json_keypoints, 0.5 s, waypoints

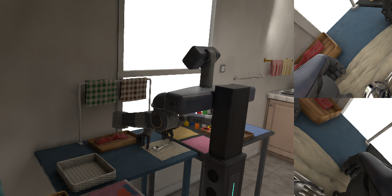R 558 -257 16, 2 0 -100, 98 18 2, 46, tips 15 16 124, 21 77 125, 4 77 125, -13 78 122, -27 80 110. L 551 -42 15, 1 0 -100, -99 17 -1, 47, tips 14 -16 125, 21 -78 125, 4 -77 125, -12 -78 121, -27 -80 109. Base. Camera -689 894 706, 78 -59 -22, -59 -80 4
{"right": {"points": [555.4, -256.8, 135.7, 525.3, -262.7, 15.1, 590.4, -250.5, 16.4], "thumb": [14.7, 16.1, 124.4], "index": [21.0, 77.2, 125.0], "middle": [3.9, 77.4, 125.1], "ring": [-12.8, 78.1, 122.0], "little": [-27.4, 80.1, 109.6]}, "left": {"points": [549.3, -41.3, 135.1, 517.9, -36.0, 14.7, 583.5, -47.3, 15.5], "thumb": [14.4, -15.8, 124.6], "index": [21.0, -77.6, 125.5], "middle": [3.8, -77.3, 125.4], "ring": [-12.1, -78.0, 121.3], "little": [-27.4, -80.0, 109.2]}, "base": [0.0, 0.0, 0.000]}

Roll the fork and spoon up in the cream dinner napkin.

{"right": {"points": [555.9, -256.4, 132.1, 525.0, -262.5, 11.4, 591.7, -250.1, 12.8], "thumb": [15.5, 14.7, 124.3], "index": [20.9, 77.3, 125.0], "middle": [3.9, 77.2, 125.0], "ring": [-12.7, 79.2, 122.0], "little": [-27.3, 80.4, 109.6]}, "left": {"points": [550.4, -41.0, 131.3, 518.2, -35.6, 10.9, 585.5, -47.2, 11.8], "thumb": [14.7, -15.7, 124.6], "index": [20.9, -77.8, 125.5], "middle": [3.8, -78.5, 125.3], "ring": [-12.0, -77.4, 121.3]}}
